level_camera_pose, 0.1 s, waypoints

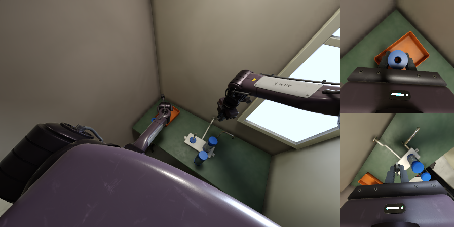R 294 566 358, 0 100 0, 22 0 -98, 14. L -47 742 548, -6 84 54, 99 0 12, 39. Base. Camera 850, 0 82 57, 100 0 0
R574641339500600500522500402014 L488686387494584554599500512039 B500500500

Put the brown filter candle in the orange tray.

R574641339500600500522500402000 L489691387494584554599500512034
